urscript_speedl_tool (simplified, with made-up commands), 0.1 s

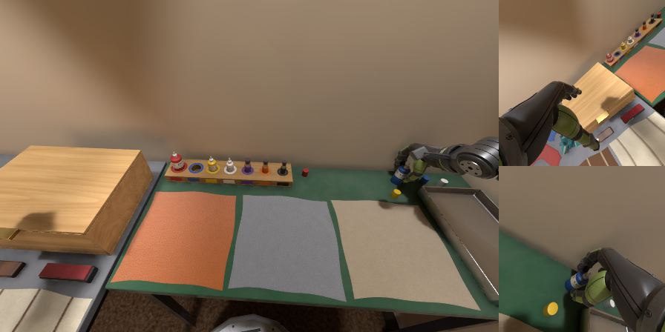R 470 442 421, 2 99 15, 16 -15 98, 43, tips 15 18 124, 24 76 125, 7 76 125, -10 40 66, -22 39 60. L -487 181 151, 0 100 -1, -21 -1 -98, 96, tips 15 12 123, 21 -106 124, 4 -106 125, -13 -107 122, -28 -104 102. Base. Head -8 45. Camera 495, 0 71 71, 100 0 0

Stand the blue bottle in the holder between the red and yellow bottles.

right: speedl(in_tool([0.000, 0.000, 0.000, 0.00, 0.00, 0.00]), a=5)
right: rq_move(158)
right: set_thumb([-0.001, 0.057, 0.000])
right: set_index([0.000, -0.050, 0.000])
right: set_middle([0.000, -0.051, 0.000])
right: set_ring([0.000, 0.000, 0.000])
right: set_little([0.000, 0.000, 0.000])
left: speedl(in_tool([0.000, 0.000, 0.000, 0.00, 0.00, 0.00]), a=5)
left: rq_move(0)
left: set_thumb([0.000, 0.000, 0.000])
left: set_index([0.000, 0.000, 0.000])
left: set_middle([0.000, 0.000, 0.000])
left: set_ring([0.000, 0.000, 0.000])
left: set_little([0.000, 0.000, 0.000])
set_base([0.000, 0.000, 0.00])
set_head([0.00, 0.00])
